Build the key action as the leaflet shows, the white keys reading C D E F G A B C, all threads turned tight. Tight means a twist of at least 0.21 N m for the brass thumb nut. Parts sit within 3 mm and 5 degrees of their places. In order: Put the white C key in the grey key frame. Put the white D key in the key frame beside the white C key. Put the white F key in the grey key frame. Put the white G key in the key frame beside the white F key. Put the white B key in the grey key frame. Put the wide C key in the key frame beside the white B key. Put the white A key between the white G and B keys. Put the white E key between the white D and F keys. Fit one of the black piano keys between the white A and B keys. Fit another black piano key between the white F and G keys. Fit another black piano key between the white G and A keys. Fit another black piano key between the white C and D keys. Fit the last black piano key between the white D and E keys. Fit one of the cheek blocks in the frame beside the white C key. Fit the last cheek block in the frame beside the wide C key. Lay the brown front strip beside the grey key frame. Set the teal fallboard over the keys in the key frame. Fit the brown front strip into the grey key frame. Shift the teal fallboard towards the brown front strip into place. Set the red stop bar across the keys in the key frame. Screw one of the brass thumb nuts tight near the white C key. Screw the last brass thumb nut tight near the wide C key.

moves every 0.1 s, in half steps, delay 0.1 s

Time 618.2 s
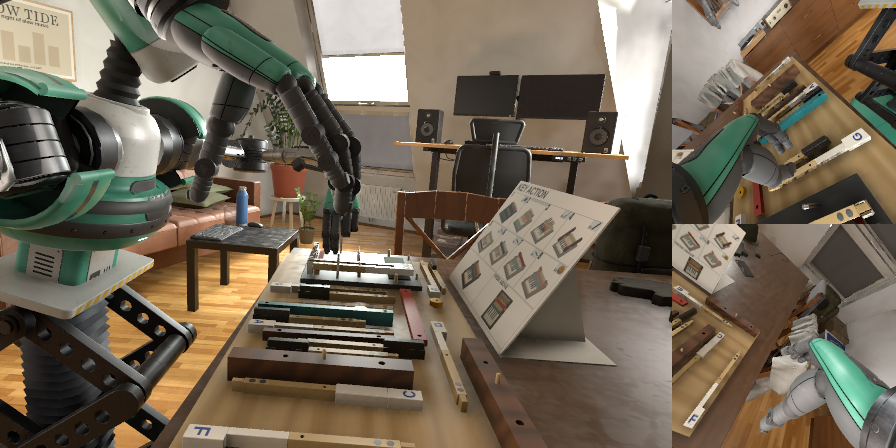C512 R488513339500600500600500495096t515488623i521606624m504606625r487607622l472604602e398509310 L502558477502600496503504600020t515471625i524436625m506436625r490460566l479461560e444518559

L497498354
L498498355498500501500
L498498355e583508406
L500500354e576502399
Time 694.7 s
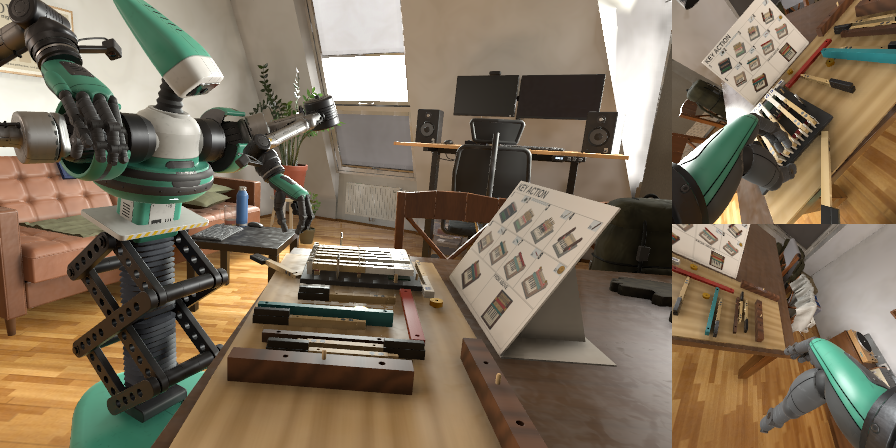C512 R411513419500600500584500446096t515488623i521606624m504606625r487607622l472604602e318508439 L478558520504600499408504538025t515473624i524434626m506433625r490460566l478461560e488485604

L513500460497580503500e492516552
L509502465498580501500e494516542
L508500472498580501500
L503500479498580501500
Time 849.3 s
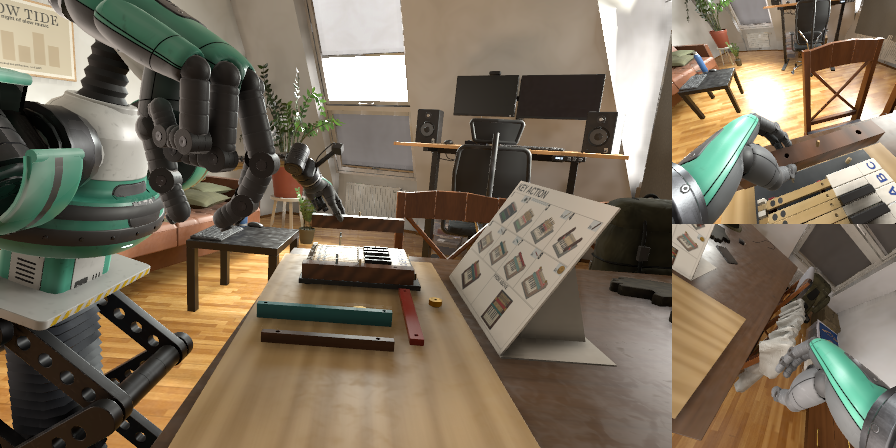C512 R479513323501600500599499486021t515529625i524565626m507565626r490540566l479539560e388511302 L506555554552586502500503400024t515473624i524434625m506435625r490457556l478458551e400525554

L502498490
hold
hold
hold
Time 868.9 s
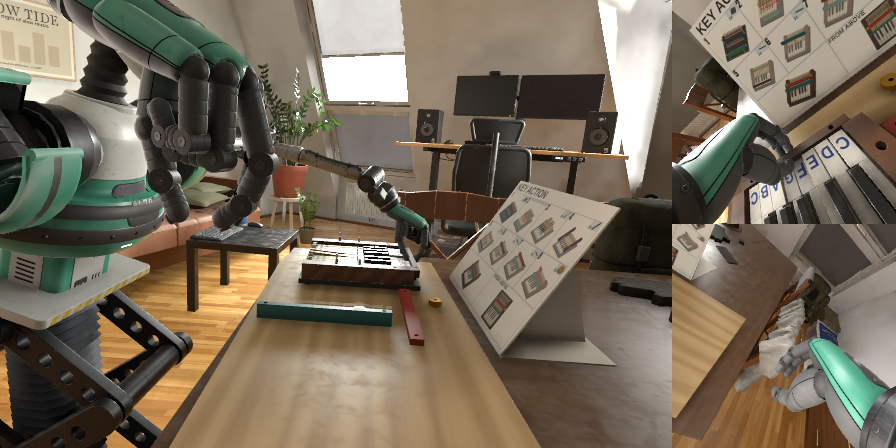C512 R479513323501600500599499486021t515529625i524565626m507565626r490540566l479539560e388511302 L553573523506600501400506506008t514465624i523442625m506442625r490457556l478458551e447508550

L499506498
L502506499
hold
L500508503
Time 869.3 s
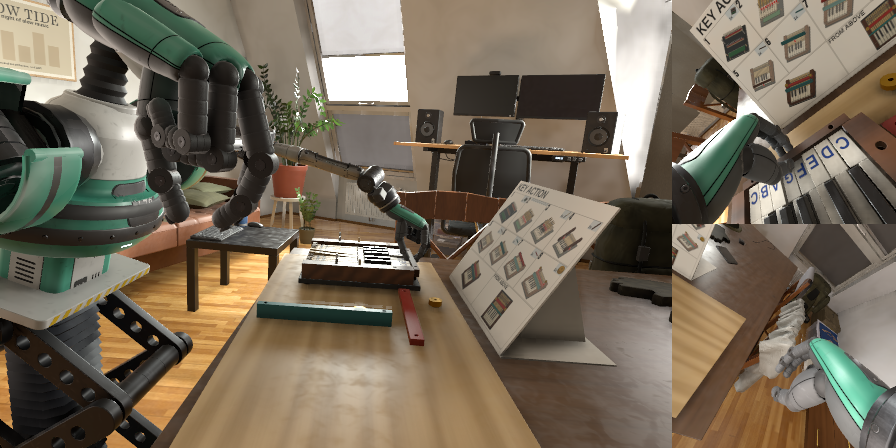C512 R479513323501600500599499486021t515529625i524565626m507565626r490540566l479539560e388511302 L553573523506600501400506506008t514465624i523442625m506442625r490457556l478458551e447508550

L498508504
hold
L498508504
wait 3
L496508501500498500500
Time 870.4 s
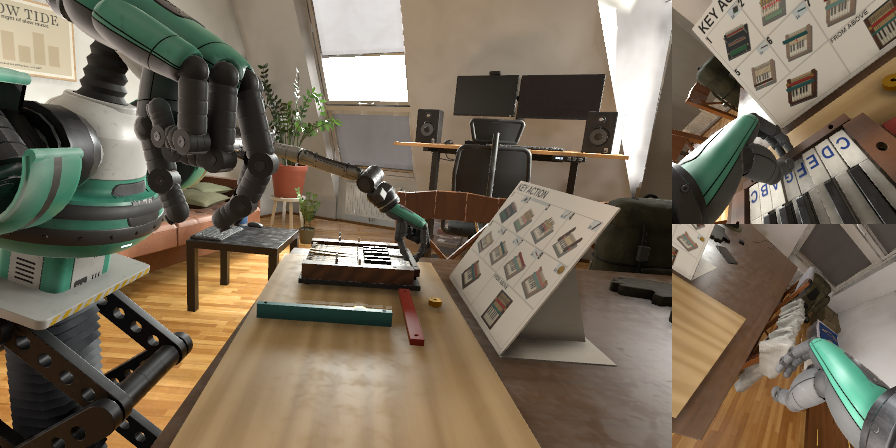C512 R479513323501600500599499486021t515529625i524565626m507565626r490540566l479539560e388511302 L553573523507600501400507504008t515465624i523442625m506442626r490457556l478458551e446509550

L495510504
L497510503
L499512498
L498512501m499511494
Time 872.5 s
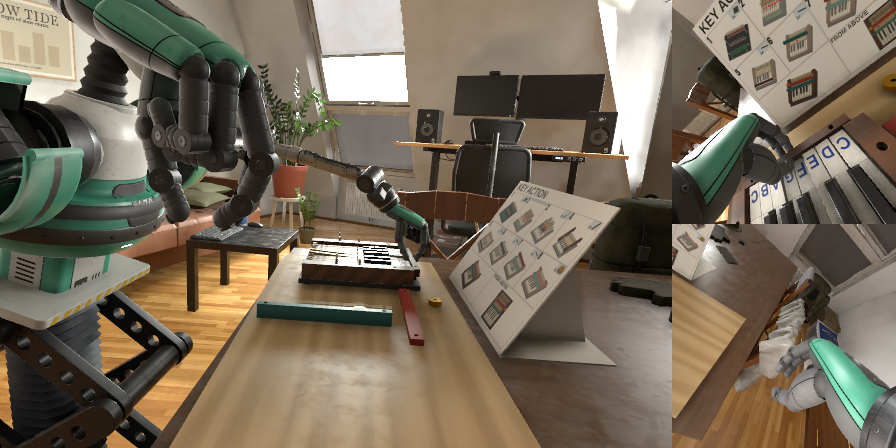C512 R479513323501600500599499486021t515529625i524565626m507565626r490540566l479539560e388511302 L552573523507600501400507504008t514465624i523442625m506442625r490457556l478458551e446509550

L496512501t500501500i500499500m500499500
L494514502501500502500t500501500
Lt500503501i500499500m500499500
Lt500504501i500499500m500499500
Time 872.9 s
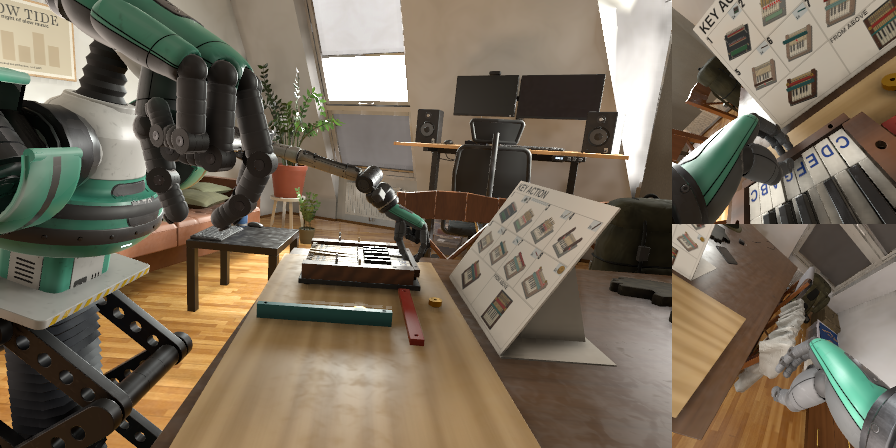C512 R479513323501600500599499486021t515529625i524565626m507565626r490540566l479539560e388511302 L552573523507600501400507504010t515464624i524439626m506439626r490457556l478458551e446509550

Lt500505500
Lt500506501i499500499m499500499
L498512501t500507501
Lt500508502
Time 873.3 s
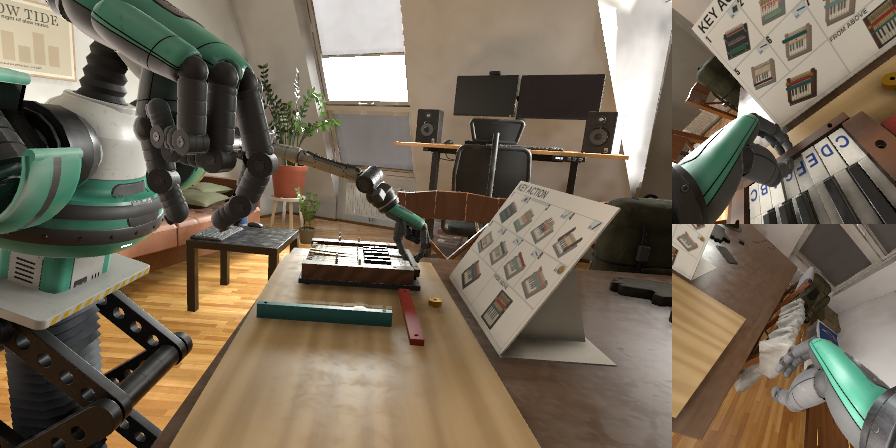C512 R479513323501600500599499486021t515529625i524565626m507565626r490540566l479539560e388511302 L552573523507600501400507504011t515464623i523438625m505438625r490457556l478458551e446509550

Lm500501499
Lt501505502i501500500m501500500r500503510l501503509
L498508501t501499500i500502499m501502499r500503509l501502508
L498492501t501494499i500504499m501504499r500501503l500500503
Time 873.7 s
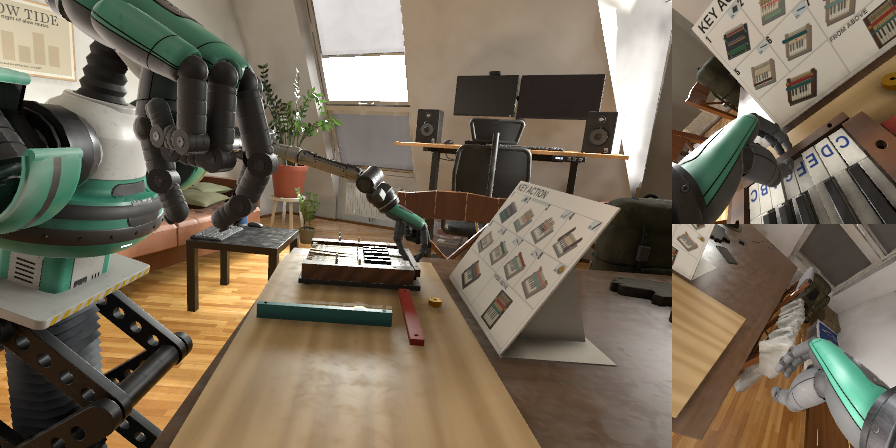C512 R479513323501600500599499486021t515529625i524565626m507565626r490540566l479539560e388511302 L552573523507600501400507504012t515464623i523438625m506438625r490459562l479461556e446509550

L496472498t501493498i499505499m500505498r500500497l500500497
L483442480500512500500l501500498
L465424457500526500500t501495499i500503500m500503499r500500497l501499498
L440438428500542500500t501498500i500502500m500502500r500499497l501499498
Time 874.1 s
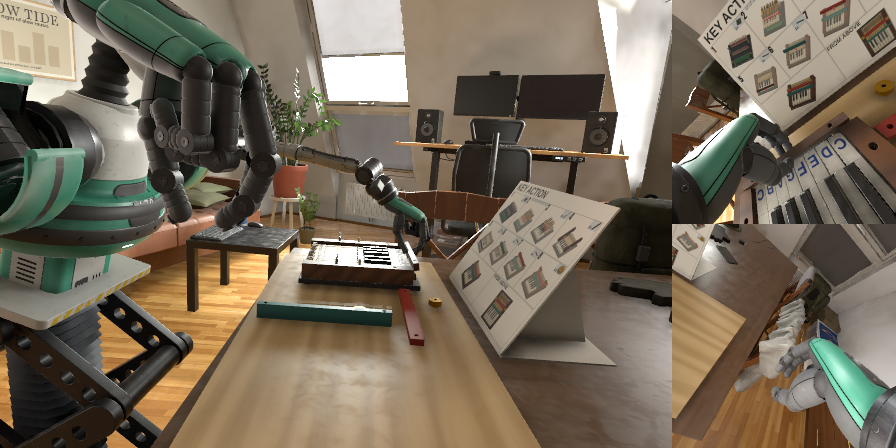C512 R480513323500600500599500486021t515529625i524565626m507565626r490540566l479539560e388511302 L550566521506600501401506509005t515461622i523441624m506441624r490460561l479461555e444508551

L421470407498554501500t499509503i501496501m500496502r500500502l500500502
L411494392498564501500
L406500386498568501500
L403500383498568501500r500500502l500500502
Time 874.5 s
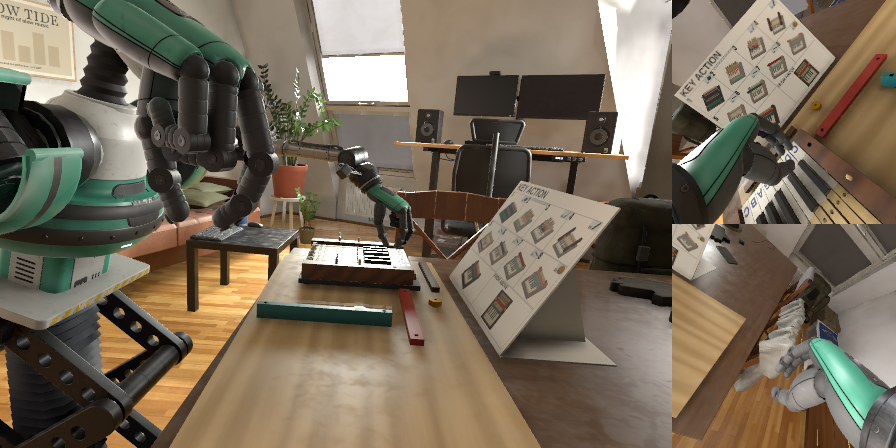C512 R479513323501600500599499486021t515529625i524565626m507565626r490540566l479539560e388511302 L535560502506600499411506545014t515467624i524438625m506438625r490460562l479460557e437509554

L403500383500568503500r500500502
L403500383500568503500r500500502l500500502
L403500383498568504500r500500502
L404502384498568504500r500500502e538488488
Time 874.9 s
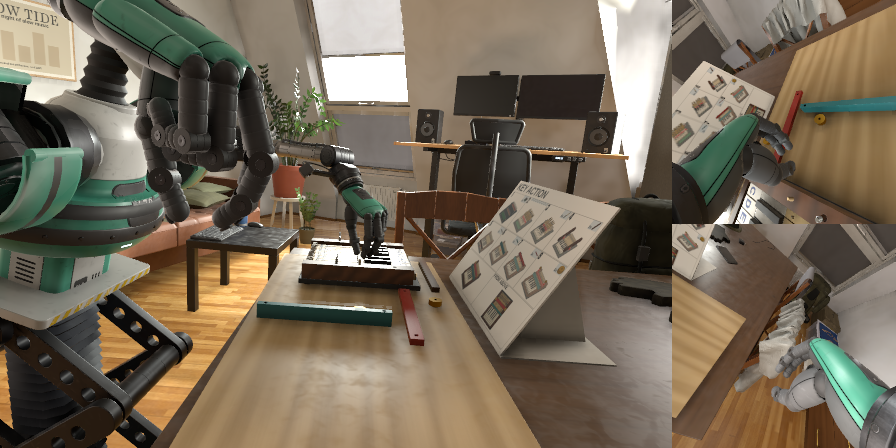C512 R479513323501600500599499486021t515529625i524565626m507565626r490540566l479539560e388511302 L516560478504600497440505580015t515468625i524438625m506438625r490460565l479460559e436509554

L404500384498570501500l500501501e549482481
L408504389498566501500
L412514396498562501500
L433536420498548501500
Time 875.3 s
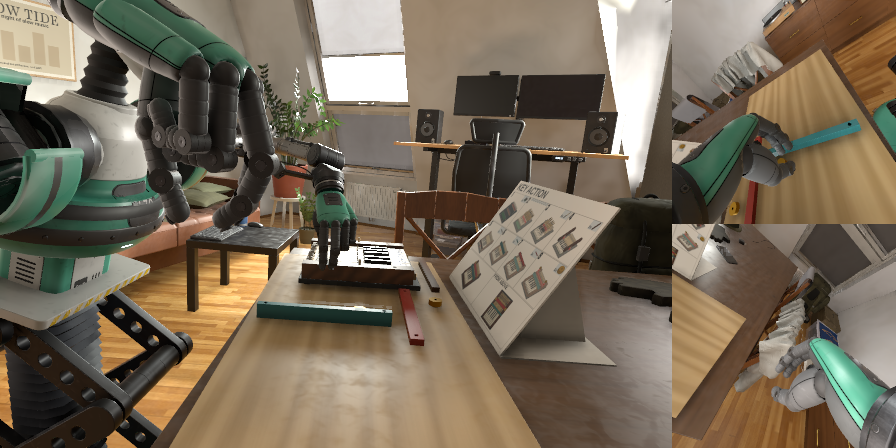C512 R479513323501600500599499486021t515529625i524565626m507565626r490540566l479539560e388511302 L498561456502600495482505598016t515468625i524438625m506438625r490460566l478461560e445507550

L454556445498532501500
L476560473498516501500
L489548488498506501500
L496528498
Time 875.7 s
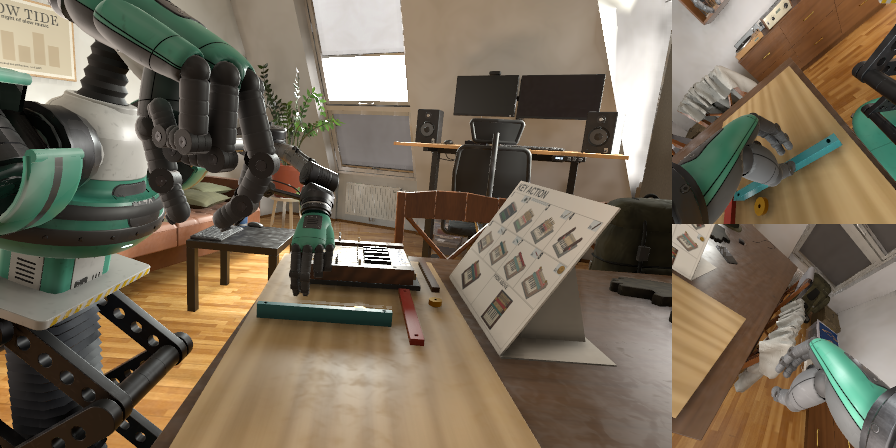C512 R479513323501600500599499486021t515529625i524565626m507565626r490540566l479539560e388511302 L490571446500600495502505600016t515468625i524438625m506438625r490460566l478461560e455508545

hold
hold
hold
L502510499t500503500i500498500m500497500e506494495
L502520499502502499500
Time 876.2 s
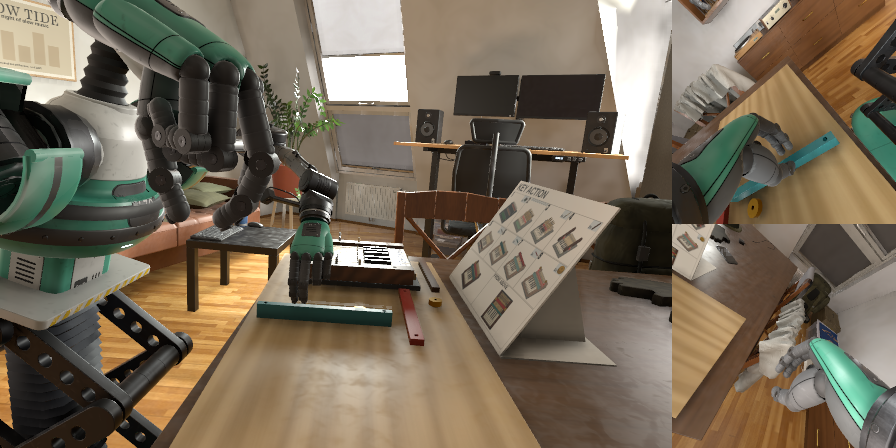C512 R479513323501600500599499486021t515529625i524565626m507565626r490540566l479539560e388511302 L489573445500600495502505600016t515468625i524438625m506438625r490460566l478461560e456509544

L500526500m500498500
L498524501
L500516500
hold
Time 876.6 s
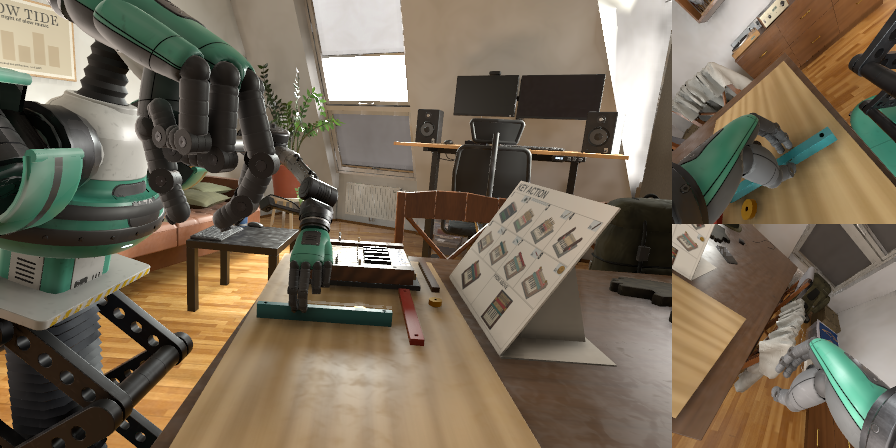C512 R479513323501600500599499486021t515529625i524565626m507565626r490540566l479539560e388511302 L489578445500600496503504600021t514471625i524436625m506435625r490460566l478461560e457509544

L500500500499500498500
hold
hold
Lt501493500i500505500m500505500
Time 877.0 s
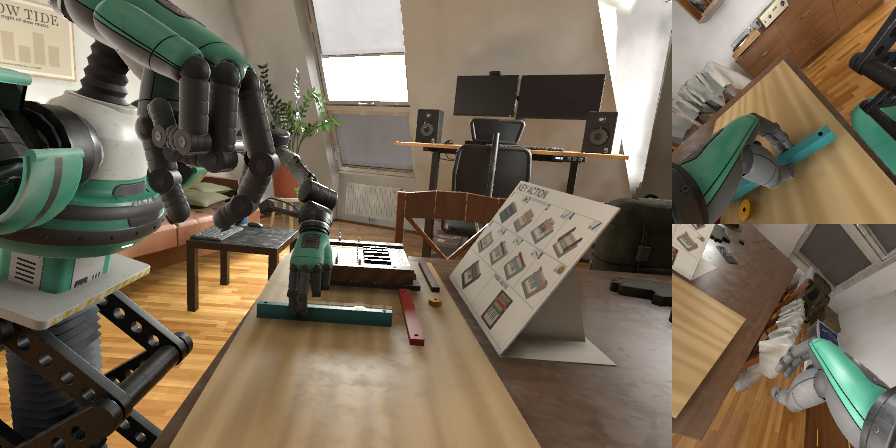C512 R479513323501600500599499486021t515529625i524565626m507565626r490540566l479539560e388511302 L490578445501600495503505600021t514471625i524436625m506435625r490460566l478461560e457509544

hold
Lt500493500i500505500m500505500
Lt500499500i500504500m500505500
Lt500494498i499503499m500502499
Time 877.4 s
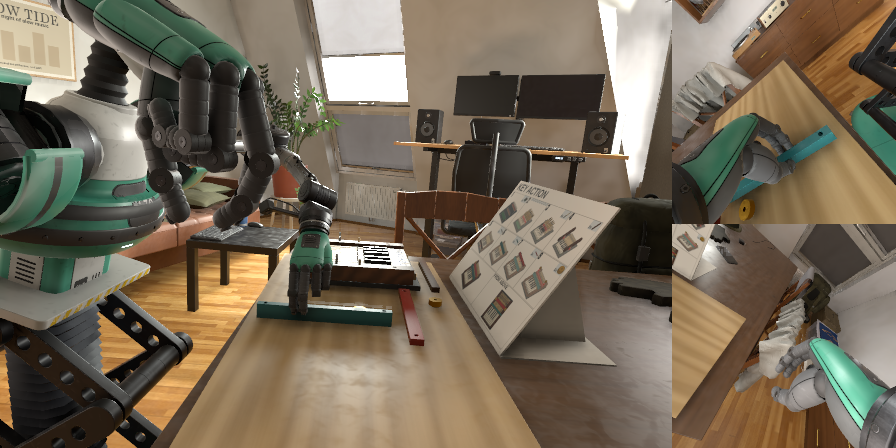C512 R479513323501600500599499486021t515529625i524565626m507565626r490540566l479539560e388511302 L490578445501600495503505600012t515466625i524440626m506439626r490460566l478461560e457509544

Lt501486495i499506498m500505497r500500497l501499498
Lt502478492i498508497m499507496
Lt502479492i498510496m499509496r500500497l501500497
L500490500i498511496m499510496r500500497l500500497
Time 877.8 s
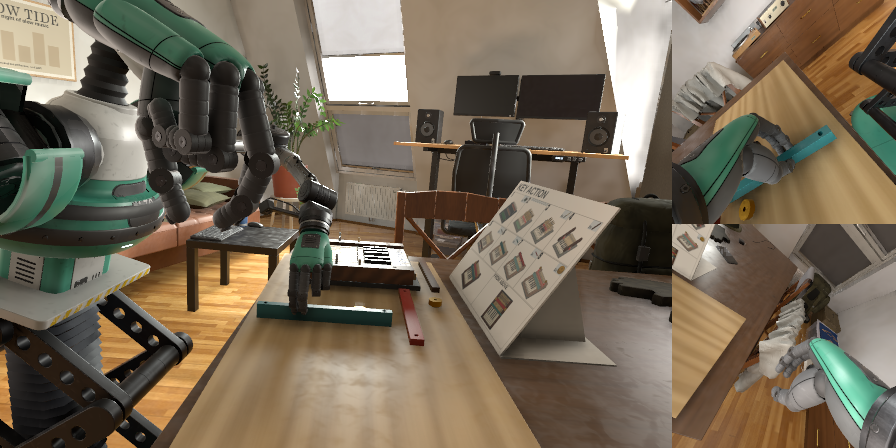C512 R479513323501600500599499486021t515529625i524565626m507565626r490540566l479539560e388511302 L490578445501600495503505600009t515465624i524441626m506440625r490460564l479460558e457509544

L500472500r500500497
L501442502r500500497l500500498
L500412503500498500500r500500497l501499498
L506396516500488500500
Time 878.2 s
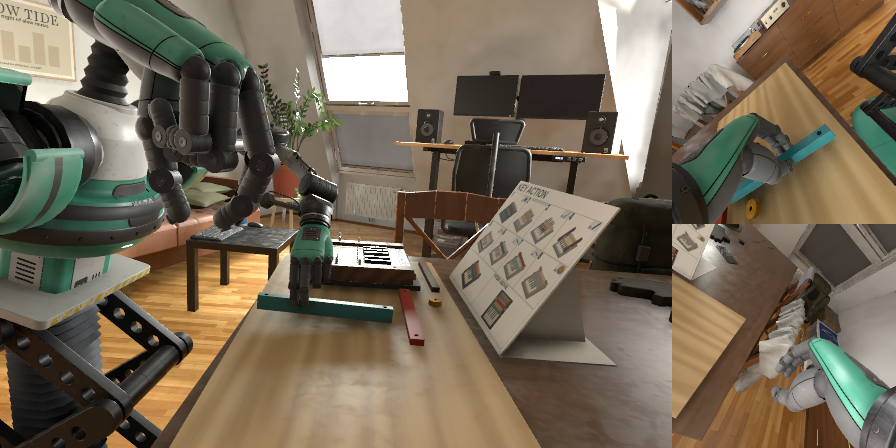C512 R479513323501600500599500486021t515529625i524565626m507565626r490540566l479539560e388511302 L490573445501600495503505600009t515464624i523441625m506441625r490460560l479460555e456508544

L517400541500472500500r500499498l500499498
L530428567500454500500
L539462590502440499500
L546488604502432499500r499499499l500499498
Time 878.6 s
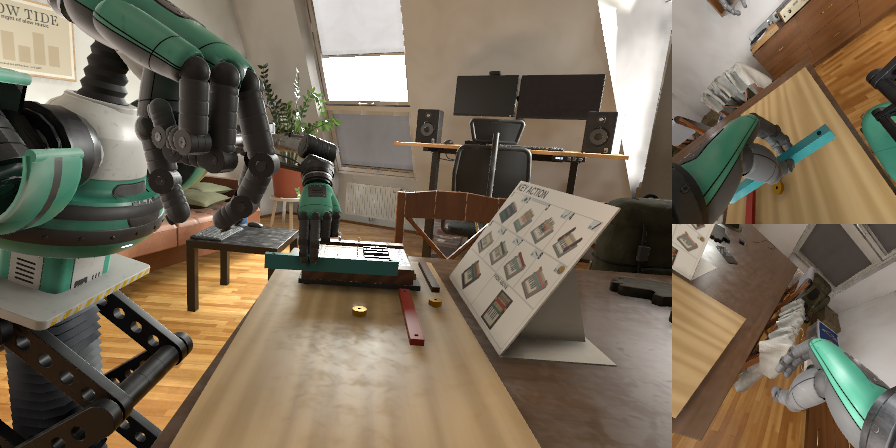C512 R479513323501600500599499486021t515529625i524565626m507565626r490540566l479539560e388511302 L493554453502600495485506599009t515464624i523441625m506441625r491459558l479459553e446506550

L549498608502426499500
L549500608502424499500
L549500608502424499500m500510495r500499499
L551500610503424497500e444518506
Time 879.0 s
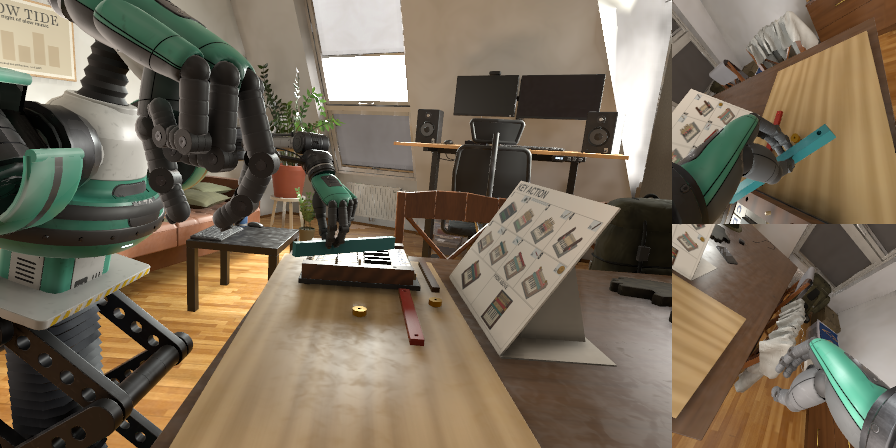C512 R479513323501600500599499486021t515529625i524565626m507565626r490540566l479539560e388511302 L502553474505600497440505580009t515464624i523441625m506441625r490458557l478458551e428510556

L552500611503424497500e460516503
L549500608504426499500e474510501
L547500602504430499500e489504499
L542504588504440499500e502500499
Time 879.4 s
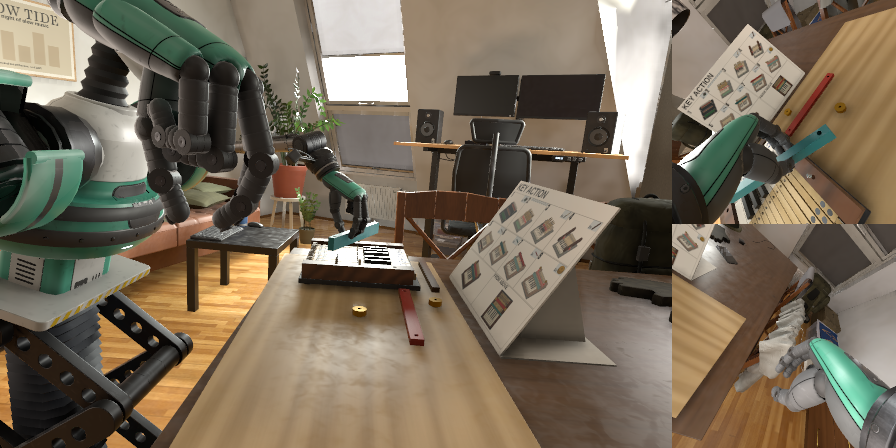C512 R479513323501600500599499486021t515529625i524565626m507565626r490540566l479539560e389511302 L511553497506600500408505539009t515464624i523441625m506441625r490458556l478458551e419513557

L533514572503452500500
L524524548503466500500
L513532524
L504526507502494499500
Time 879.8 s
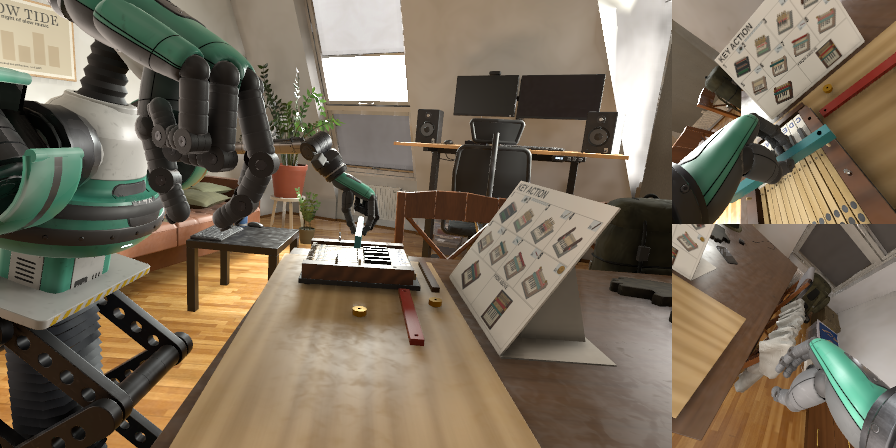C512 R479513323501600500599499486021t515529625i524565626m507565626r490540566l479539560e388511302 L518555512505600503400505505009t515464624i523441625m506441625r490458556l478458551e419513557

L500514500
L499502498502500499500
L499500498
hold
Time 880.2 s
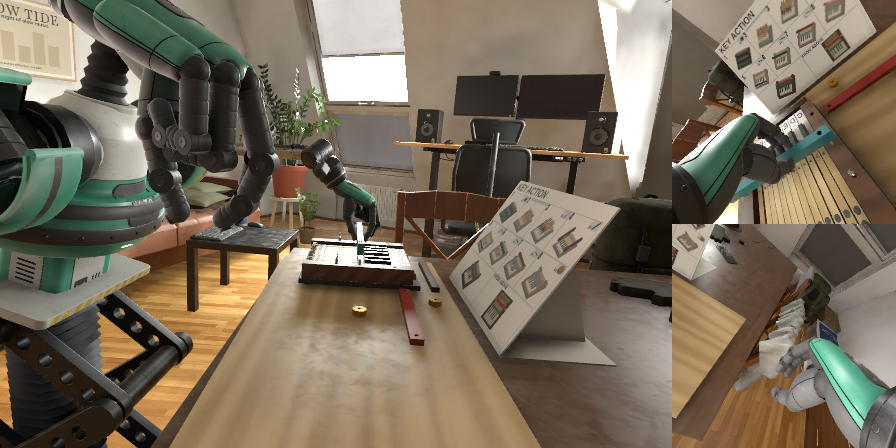C512 R479513323501600500599499486021t515529625i524565626m507565626r490540566l479539560e388511302 L519559513506600504400506502009t515464624i523441625m506441625r490458556l478458551e419513557

hold
L500504500
L502508499
L502512499
L500512497502502499500
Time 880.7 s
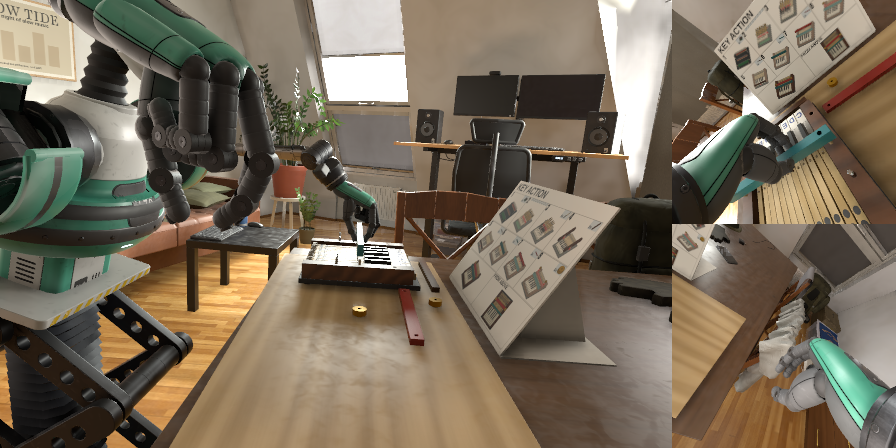C512 R479513323501600500599499486021t515529625i524565626m507565626r490540566l479539560e388511302 L519560513506600505400506503009t515464624i523441625m506441625r490458556l478458551e420513557

L500512497
L499510498
L500510500
L500512500
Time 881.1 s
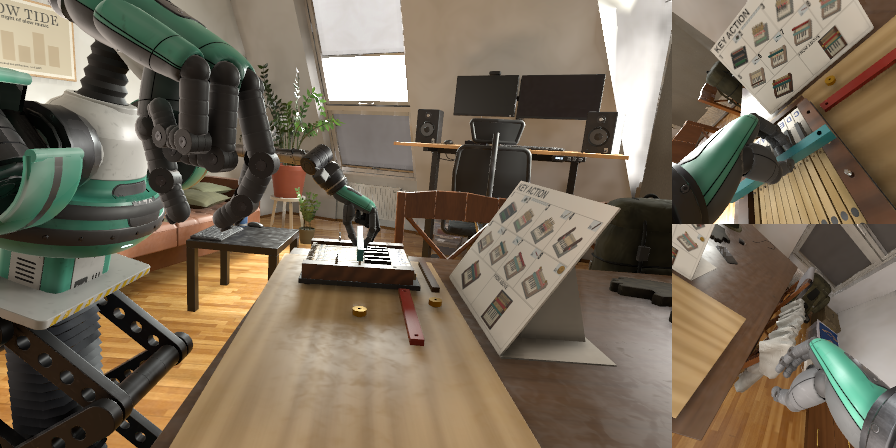C512 R479513323501600500599499486021t515529625i524565626m507565626r490540566l479539560e388511302 L519562512506600505400506503009t515464624i523441625m506441625r490458556l478458551e420513557

L500512500
L500512500
hold
L500504500
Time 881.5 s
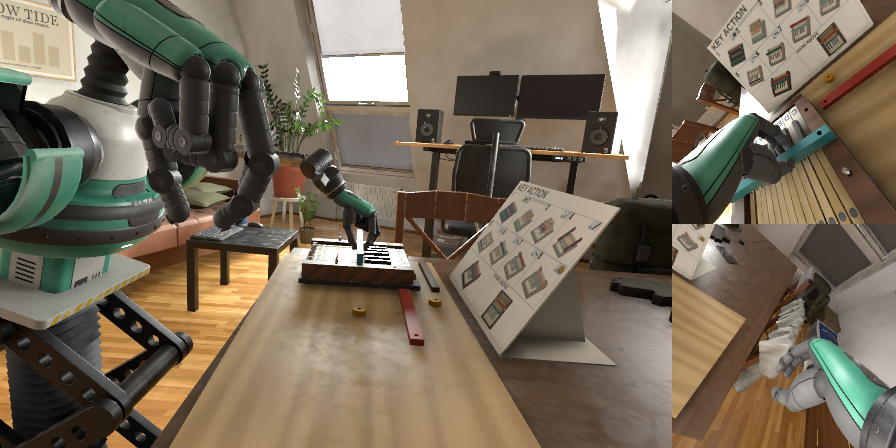C512 R479513323501600500599499486021t515529625i524565626m507565626r490540566l479539560e388511302 L519565512506600505400506504009t515464624i523441625m506441625r490458556l478458551e420513557

hold
L498500501
hold
L500496500
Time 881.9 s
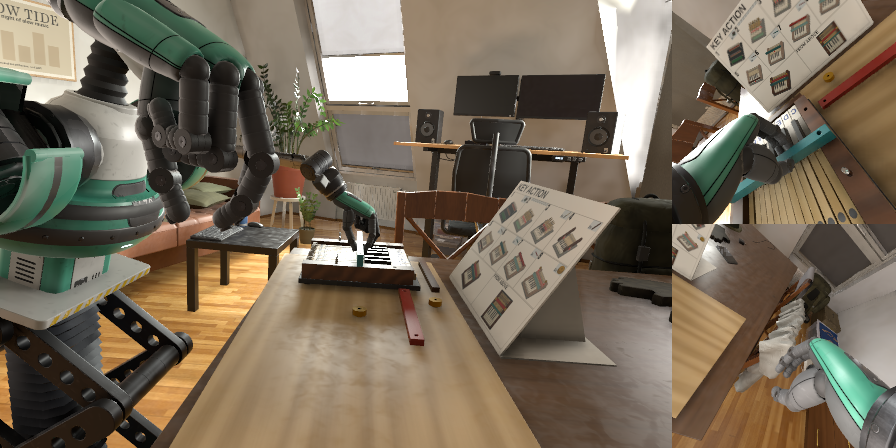C512 R479513323501600500599499486021t515529625i524565626m507565626r490540566l479539560e388511302 L519565512506600505400506503009t515464624i523441625m506441625r490458556l478458551e420513557

L500490500
L500484500
L500480500
L500480500
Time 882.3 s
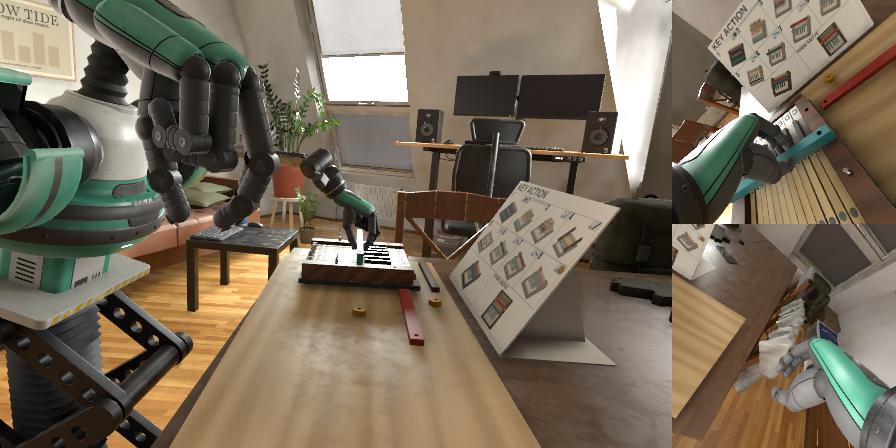C512 R479513323501600500599499486021t515529625i524565626m507565626r490540566l479539560e388511302 L519564513506600505400506503009t515464624i523441625m506441625r490458556l478458551e420513557

L500482500
L500486500
L500490500
hold
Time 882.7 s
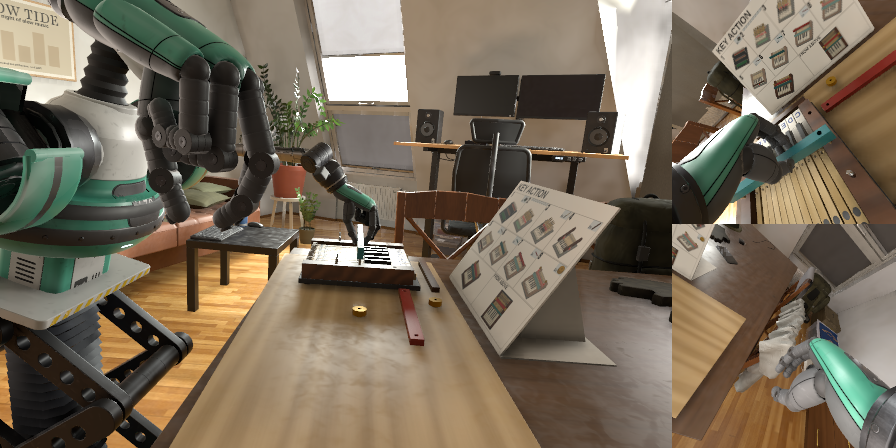C512 R479513323501600500599499486021t515529625i524565626m507565626r490540566l479539560e388511302 L519561513506600505400506503009t515464624i523441625m506441625r490458556l478458551e420513557

hold
hold
L484500500
L472500501497500500500
L464506502e462514499
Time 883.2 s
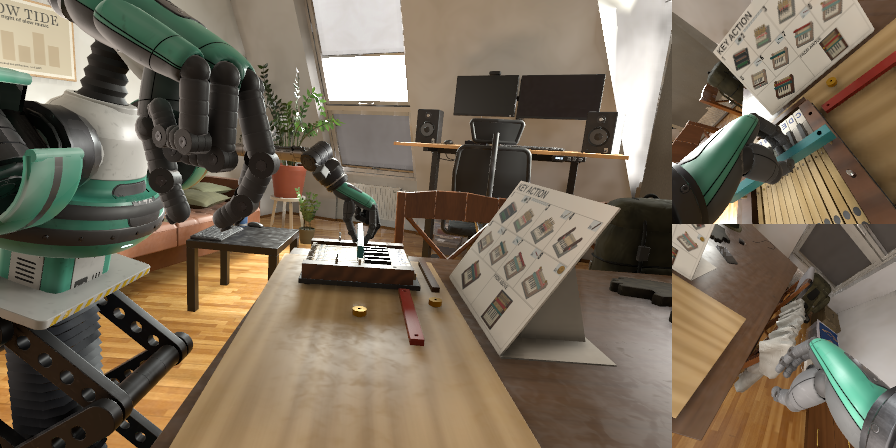C512 R479513323501600500599500486021t515529625i524565626m507565626r490540566l479539560e388511302 L518560512506600505400506504009t515464624i523441625m506441625r490458556l478458551e419513557

L469512501e467514499
L482520500e482508500
L493522501e492502499
L498520501
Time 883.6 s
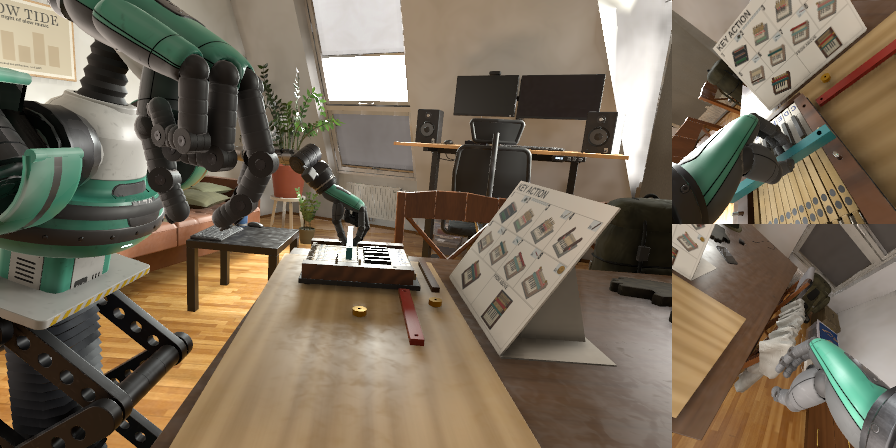C512 R479513323501600500599499486021t515529625i524565626m507565626r490540566l479539560e388511302 L512562513507600504400507503009t515464624i523441625m506441625r490458556l478458551e413515557

L500512500
hold
hold
L500500500
